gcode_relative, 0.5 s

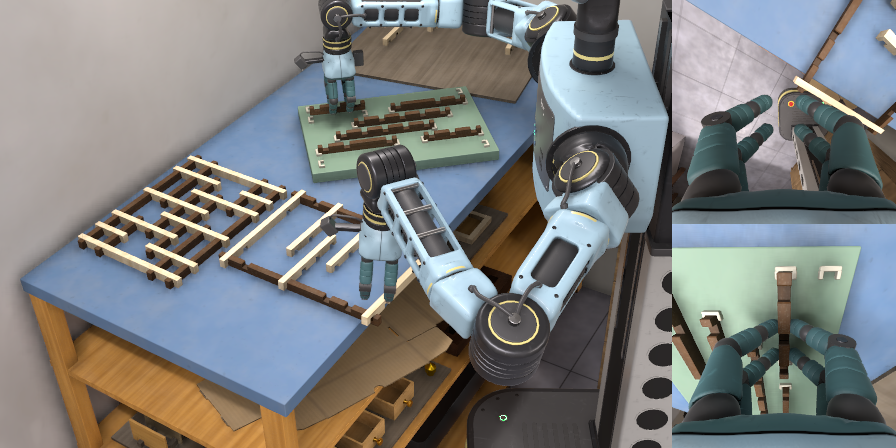R 491 -454 858, 1 0 -100, 22 -98 0, 6, tips 19 -11 130, 19 11 131, -19 11 131, -19 -11 131. L 383 212 922, 9 -6 -99, -1 -100 6, 23, tips 19 20 131, 19 -20 131, -19 -20 131, -19 20 131. Base. Camera 307 1368 1911, 9 -79 -60, -100 -7 -6

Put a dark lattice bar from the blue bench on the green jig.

T1 G91 G1 X-0.6 Y-1.6 Z-7.0 A0.0 B0.1 C0.5 S0.0
T2 G91 G1 X0.0 Y0.0 Z0.0 A0.0 B0.0 C0.0 S23.5
